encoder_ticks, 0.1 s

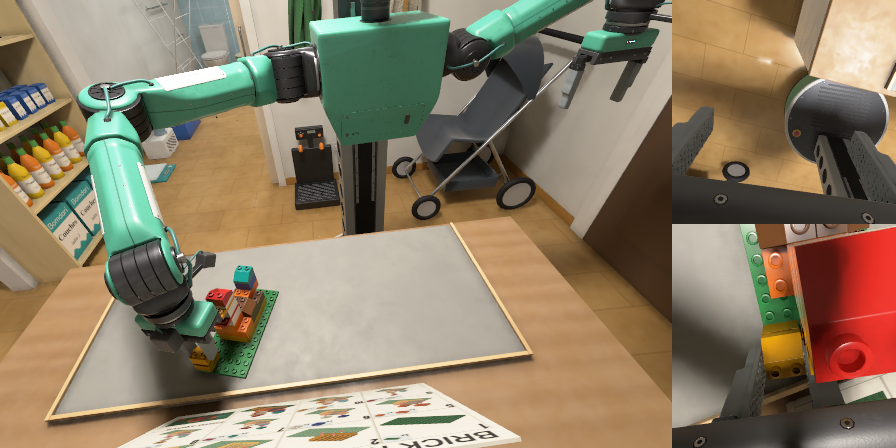R joints 97 59 -114 81 -83 73 -140, 639 -475 59, 1 0 -100, 34 94 1, 30. L joints -7 116 25 126 -59 88 -138, 398 369 320, 0 0 -100, 0 -100 0, 110. Torso joints 611. Base. Camera 954 -251 567, -76 9 -65, 17 98 -7
3155,2714,756,2968,1099,2875,458,30,1974,3369,2329,3477,1376,3049,481,110,611,0,0,2048

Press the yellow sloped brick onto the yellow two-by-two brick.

3147,2710,757,2958,1102,2869,452,18,1973,3370,2330,3476,1376,3048,480,110,611,0,0,2048
